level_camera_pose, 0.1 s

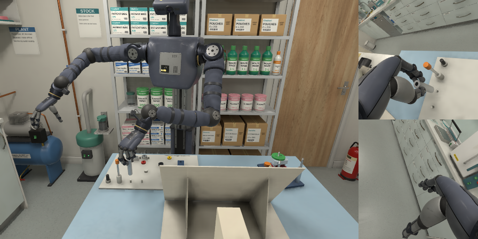R -676 430 1024, 0 100 0, -70 0 -71, 96, tips 15 -12 123, 21 106 124, 4 106 125, -13 107 122, -28 104 102. L -208 494 777, -1 100 0, 72 1 69, 10, tips 15 -34 124, 24 -57 125, 7 -61 125, -10 -42 56, -22 -42 51. Base. Camera 615, 0 37 93, 100 -1 0
R331608506500600500430500429096t500500500i500500500m500500500r500500500l500500500 L448624444499600500572501569010t500500500i500500500m500500500r500500500l500500500 B500500500

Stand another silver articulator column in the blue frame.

L451619442499600500569501573000t501487496i499506498m499507497r499499500l501501501
